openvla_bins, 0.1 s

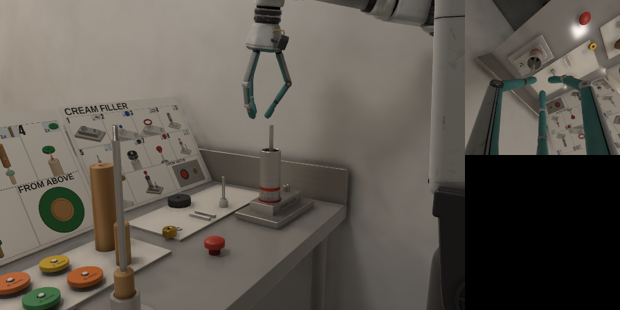R 61 -101 985, -7 94 34, -99 -11 9, 30, tips 0 -22 200, 18 10 199, -19 11 200. Base. Camera 371, 0 -98 -22

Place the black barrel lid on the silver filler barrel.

112 134 134 141 110 126 68 128 123 128 132 130 128 124 130 128 128 128 128
